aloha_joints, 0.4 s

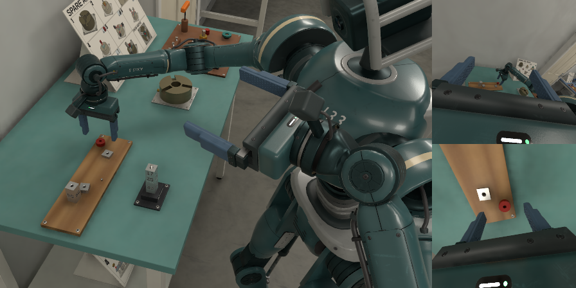R joints 45 49 -38 79 -120 98 -44, 505 -392 59, 0 1 -100, 86 -50 0, 75. L joints 67 62 -16 140 -91 52 42, 348 111 522, 57 -82 -7, -79 -57 23, 110. Torso joints 479. Base. Camera 512 521 852, -27 -68 -68, -95 29 9
[1.165, 1.078, -0.285, 2.439, -1.580, 0.915, 0.739, 1.00, 0.788, 0.853, -0.668, 1.384, -2.093, 1.708, -0.776, 0.68, 0.479, 0.000, 0.000, 0.000]

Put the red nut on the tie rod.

[1.164, 1.079, -0.283, 2.439, -1.579, 0.914, 0.738, 1.00, 0.759, 0.831, -0.688, 1.337, -2.115, 1.642, -0.793, 0.42, 0.479, 0.000, 0.000, 0.000]
